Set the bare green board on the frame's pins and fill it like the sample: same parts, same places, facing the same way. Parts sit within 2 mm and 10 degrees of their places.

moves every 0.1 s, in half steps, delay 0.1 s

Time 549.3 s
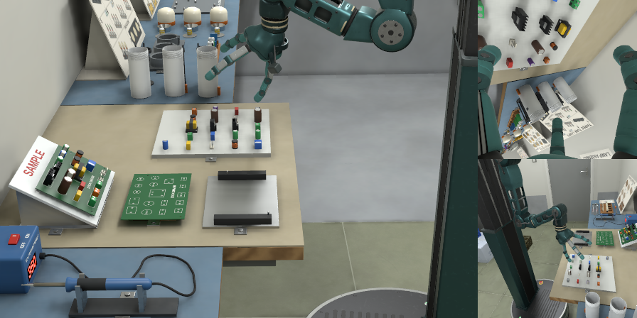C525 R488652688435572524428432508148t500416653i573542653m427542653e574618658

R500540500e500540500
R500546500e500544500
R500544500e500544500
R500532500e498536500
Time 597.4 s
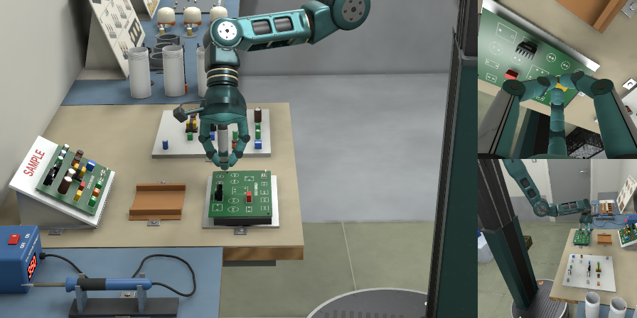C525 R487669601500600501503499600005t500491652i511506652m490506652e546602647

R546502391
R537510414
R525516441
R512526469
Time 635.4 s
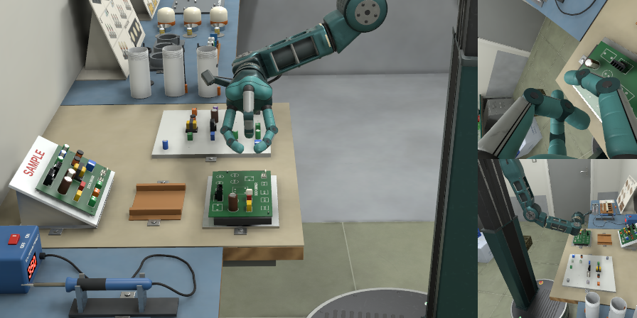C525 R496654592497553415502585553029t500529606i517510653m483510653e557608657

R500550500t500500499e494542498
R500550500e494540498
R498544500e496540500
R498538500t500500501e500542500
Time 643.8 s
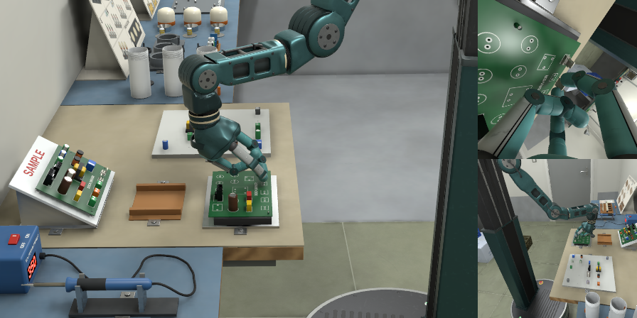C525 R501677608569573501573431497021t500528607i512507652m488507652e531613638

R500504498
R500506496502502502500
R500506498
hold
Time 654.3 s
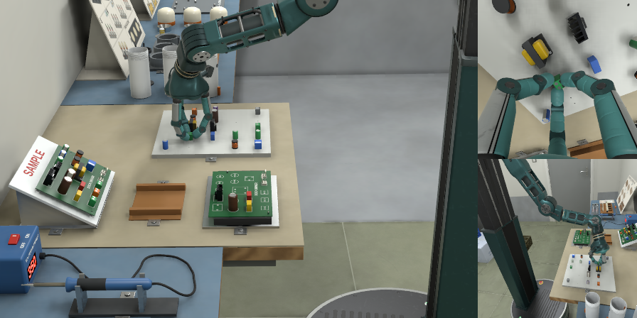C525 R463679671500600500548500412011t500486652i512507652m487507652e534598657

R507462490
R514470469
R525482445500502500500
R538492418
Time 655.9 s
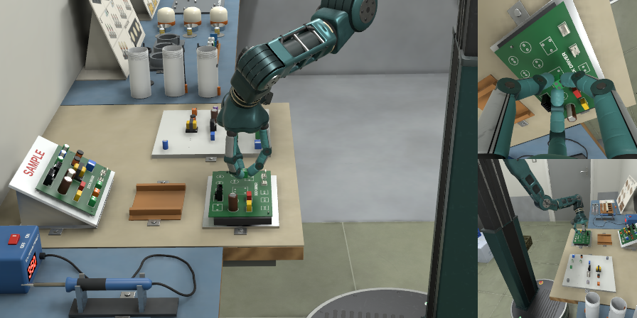C525 R496671597500600500546501411011t500486652i512507652m487507652e546597628

R534508424
R521514451
R509518476
R502514494500502500500
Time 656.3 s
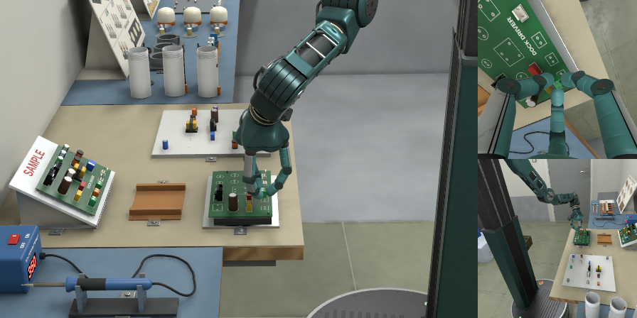C525 R503674583500600500546500411011t500486652i512507652m487507652e545592619

R500504498
hold
hold
R500504500
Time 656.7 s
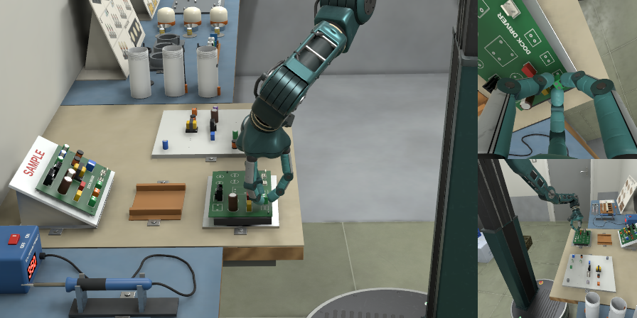C525 R503675583500600500546500411011t500486652i512507652m487507652e544591618

R500508500502498498500
R500508498
R498506498
R500506500
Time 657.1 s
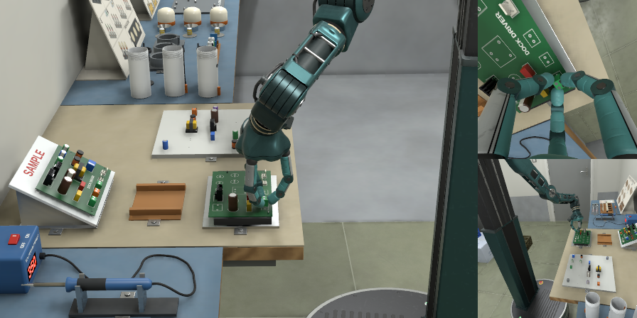C525 R503676582501600501546501411011t500486652i512507652m487507652e543589616

R500506502
hold
hold
R500500500
hold
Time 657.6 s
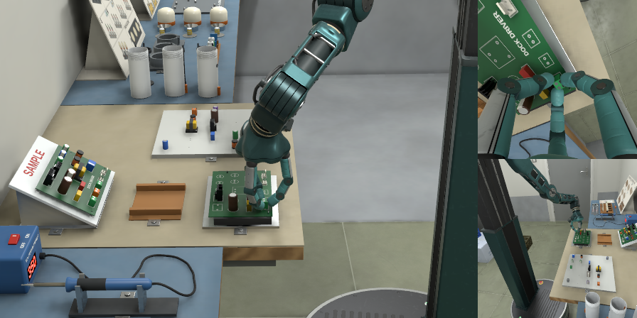C525 R503677583501600501546501411011t500486652i512507652m487507652e543589615

Rt500507497i490494494m510494494
R500502500t500502499i496498498m504498498
R500504500t500499500i501500500m499500500
Rt500499500m499501500
Rt500498500i501501500m498501500
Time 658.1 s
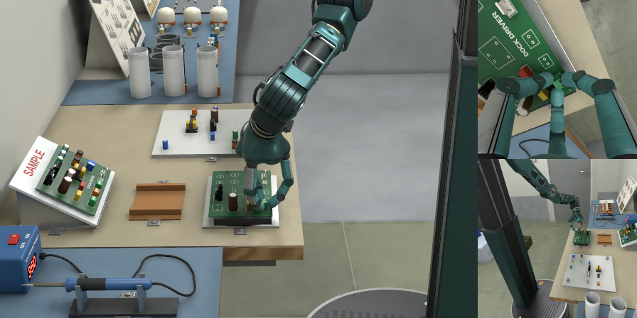C525 R503678583501600501546501411016t500484652i513508653m486508652e542589615

Rt500498500i502501500m498501500
Rt500497500i503501500m498501500
Rt500499500i503502500m498501500
R500498500t500499500
R500486502498500502500t500499500
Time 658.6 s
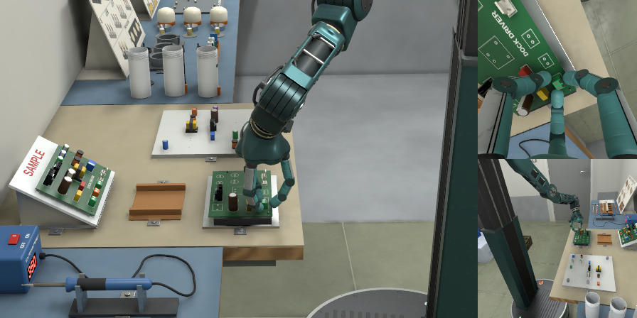C525 R503678583501600501546501411021t500482652i516509653m484510652e542589615

R500474508
R502474530498504500500
R499480556498508500500
R499490586500510500500
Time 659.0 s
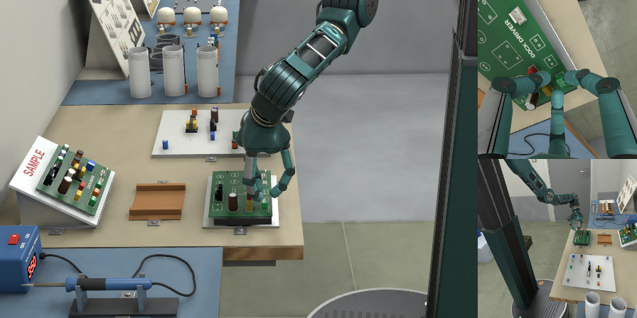C525 R503673588500600499544500410022t500481652i517510653m483510652e547596625

R498498608500514500500
R498502620500516500500
R499502624500516500500
R499502624502516500500
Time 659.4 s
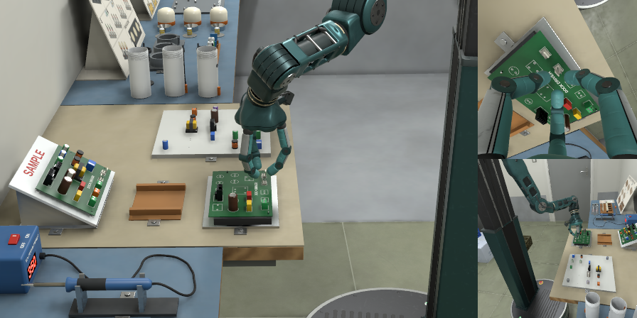C525 R502673613500600499534499406022t500481652i517510653m483510652e555603643

R499502624502516500500
R499502624502516500500
R498502622500516502500
R498502614502514502500
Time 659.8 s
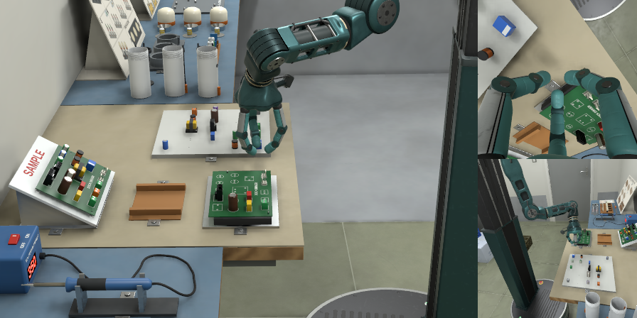C525 R502673640500600499522499403022t500481652i517510653m483510652e563606655

R499504600502512500500
R498508572502510500500
R498510544
R499508520502502502500
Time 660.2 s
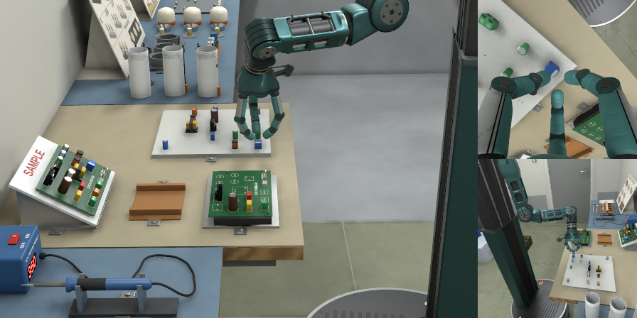C525 R502674657500600499516499401022t500481652i517510653m483510652e567606658

R498504506
hold
hold
R500512500t500497500i502501500m497501500
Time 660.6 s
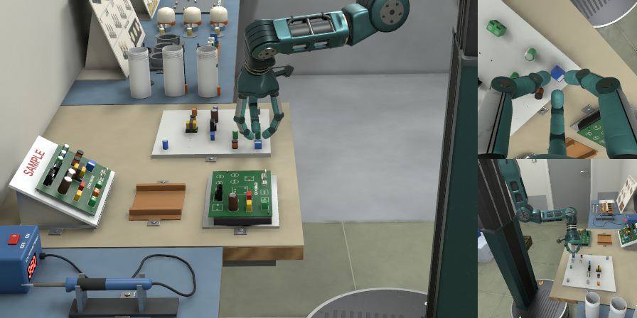C525 R502675657500600500515500401022t500481652i517510653m483510652e568606658

R500522500t500496500i504502500m496502500
R500526500
R500522500
R500514500t500499500
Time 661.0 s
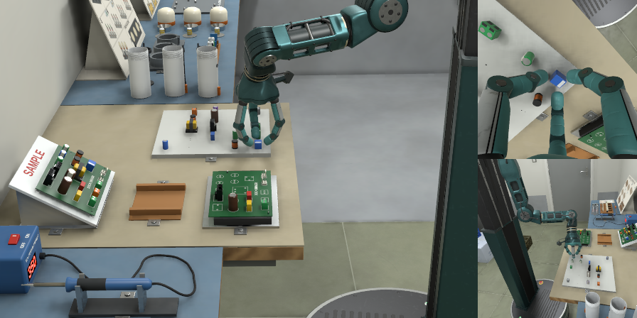C525 R502680657500600500515500401030t500477652i520512653m480512653e567606657

hold
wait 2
Rt500504500i495497500m504497500
hold
Rt500504500i495497500m505497500
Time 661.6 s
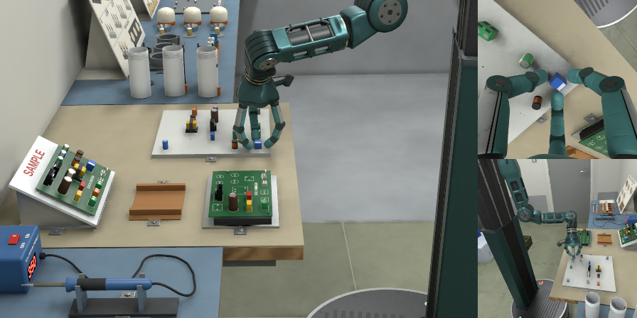C525 R502680657499600500515500401027t500478652i519511653m481511653e566606657

Rt500504501i495497500m505497500
Rt500504501i495497500m505497500
Rt500505500i499499500m501500500
Ri499500499
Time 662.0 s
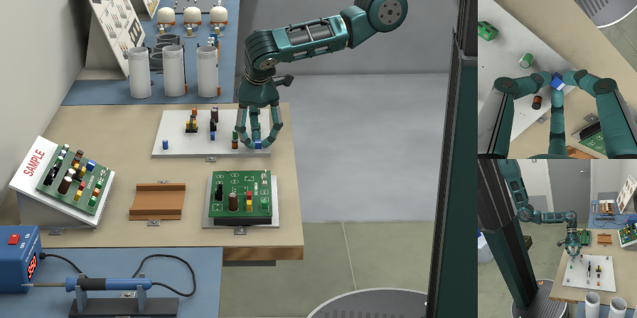C525 R502680657499600500515500401017t500483653i515508654m485509653e566606657

Rt500505497i492495496m507496496
Rt500508496i486492493m513493493
hold
R500502500t500506497m511494495
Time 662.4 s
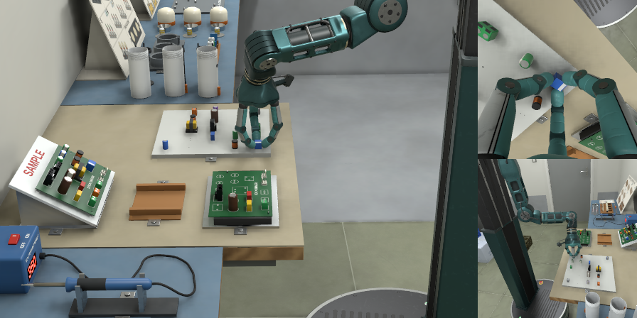C525 R502680657500600500515500401014t500485652i514508653m486508652e567606657

R498504500i488493494m511494495
Rm511494495
Rt500507497i487493493m512494494
Ri485492492m513493493
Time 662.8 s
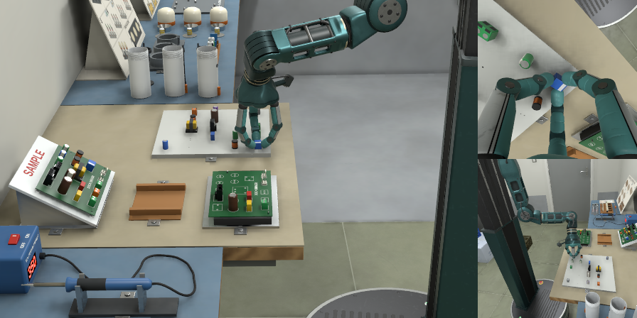C525 R502681657500600500515500401014t500486652i514508653m486508652e566606657

Rt500509496i484492491m515493492
Ri484492491m515492492
R500494500i484492491m515493492
R500480498i484492491m515493492
R500468496t500507497i486493493m513494494
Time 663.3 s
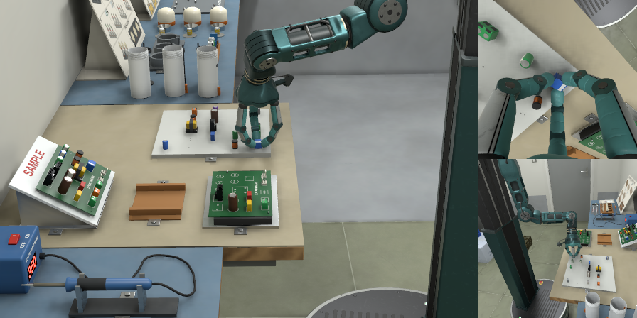C525 R502679657499600500515500401013t500486652i514508653m487508652e567606657

R500462494t500505498i488495494m511495495
R499466478500502498500i488495494m511495494
R496476454i487494493m512495494
R488488427500502500500t500506497i487494493m512495494
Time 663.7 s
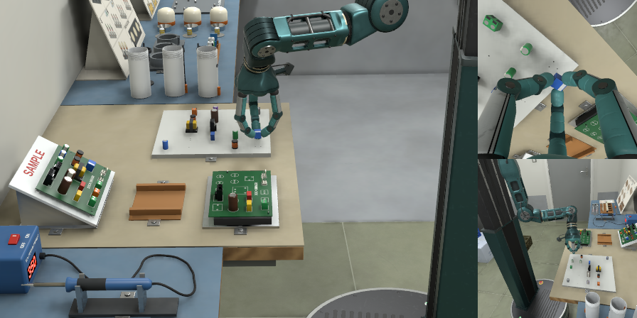C525 R501672652500600500514500401014t500486652i514508653m486508652e566606657

R485496403500502500500i487494494m512496495
R484498389i487494493m512496494
R486500385500504500500i486494493m513495494
R486502393t500507497i485493492m514495493
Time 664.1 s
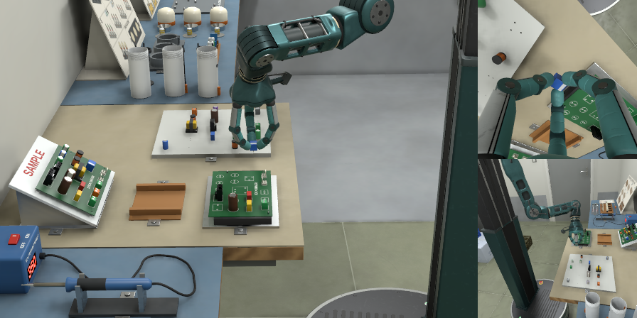C525 R498671630499600501512501401014t500486652i514508653m486508652e555604648

R489504408498502498500t500508496i483493491m515494492
R490510432498502498500t500509496i482492491m516494492
R494518460i482492491m516494492
R497516482i483493491m516494492
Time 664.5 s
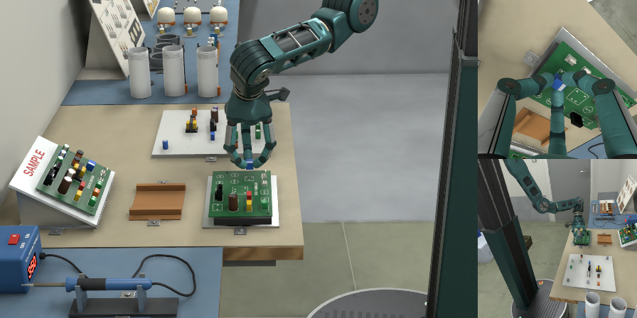C525 R496674615500600501511501401013t500486652i513508653m487508652e547601638

R500508496t500505498i487495494m512496495
Ri487495494m512496495
Ri486495493m512496494
R500500500i486495493m513496494
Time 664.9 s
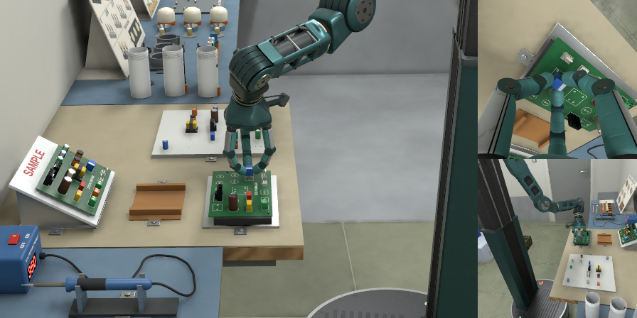C525 R496675614500600500511500401014t500486652i514508653m486508653e547600638

R500502500i486495493m513496494
R500506500500502498500i486495492m513496494
R500506500502502498500i486495492m513496494
R500506500i486495493m513496494
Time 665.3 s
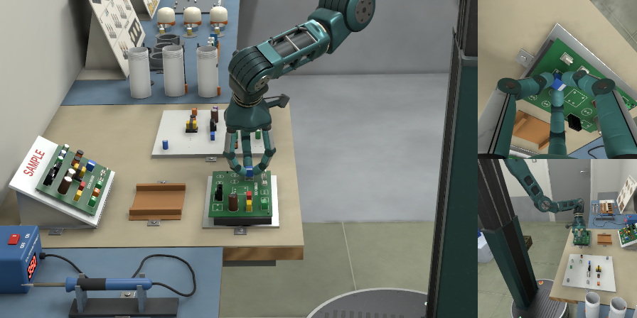C525 R496676614501600501510500401014t500486652i514508653m486508653e546600637

R500506500i486495493m513496494
R500506500t500505498i486495493m513496494
R500504500i486495493m513497494
Rt500506497i485495492m514496493
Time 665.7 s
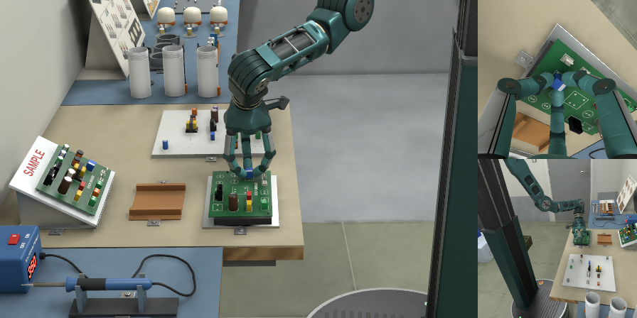C525 R496677614501600501510501401014t500485652i514508653m486508652e545600637

Rt500507497i483494492m516495493
Rt500508496i483494492m517495492
Ri483494492m517495492
R500500500i482494491m517495491
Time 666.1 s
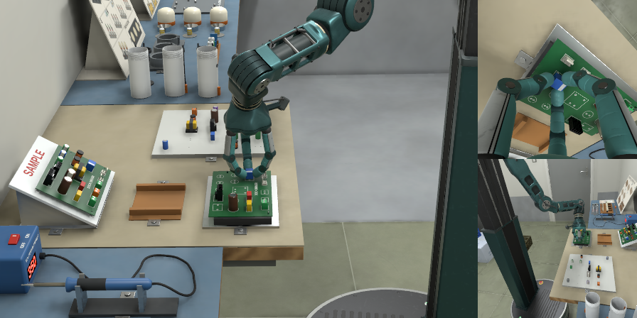C525 R496677614501600501510501401013t500486652i514508653m487508652e545600637

R500494500i482494491m517495491
R500492500i482494491m517495491
R500496500498500502500i482494491m517495492
Ri482494491m517495492
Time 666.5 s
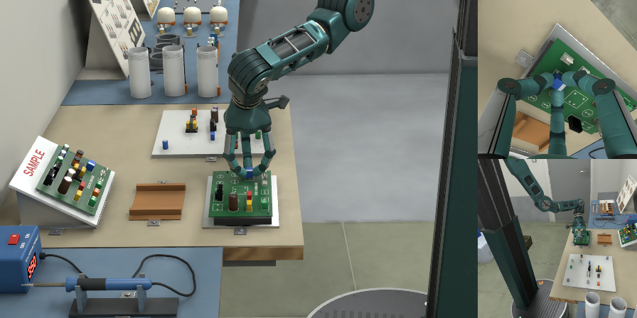C525 R496676614501600500510500401013t500486652i514508653m487508652e546600637

R498504502i482494491m517495492
Ri482494491m517495492
R500504500i482494491m517495492
R502506500i482494491m517495492
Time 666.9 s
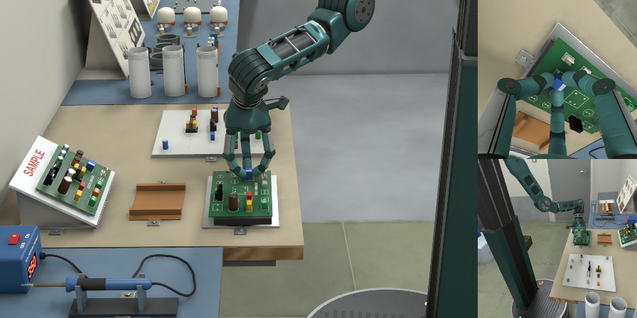C525 R496677614500600500510500401013t500486652i514508653m487508652e546600637

Ri482494491m517495492
R500504500i482494491m517496492
Rt500507497i482494491m517496492
Ri482494491m517496492
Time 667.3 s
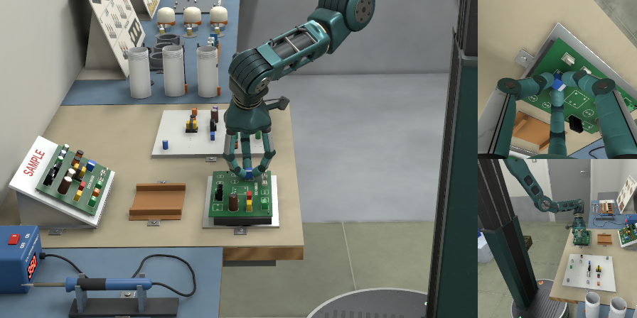C525 R496677614500600500510500401013t500486652i514508653m487508652e546600637

R502502500i482494491m517496492
R502498500i482494491m517496492
R502496500i482494491m517496492
Ri482494491m518496491
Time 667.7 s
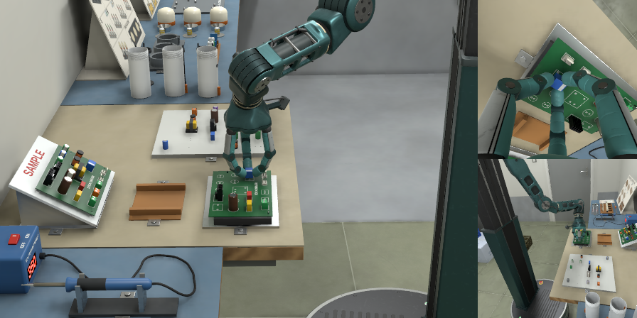C525 R496676614500600500510500401013t500486652i514508653m487508652e546600638

Ri482494491m518496491
R500502502500502500500i482494491m518496492
R500504502i482494491m518496492
R500504500i482494491m518496492
Ri482494491m518496491
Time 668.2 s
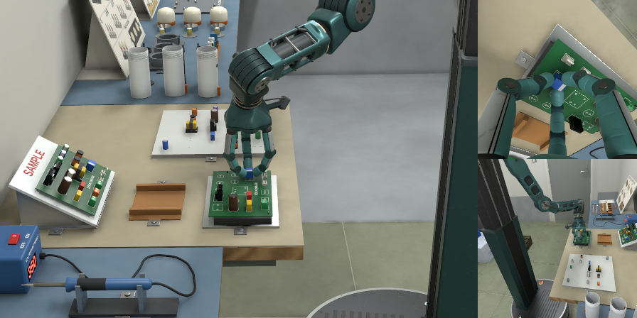C525 R496677614500600500509500400013t500486652i514508653m487508652e546600638

R498502502t500506497i482494491m517496492
R498502500i482494491m517496492
R498502496i482494491m518496491
R500502496i482494491m518496491
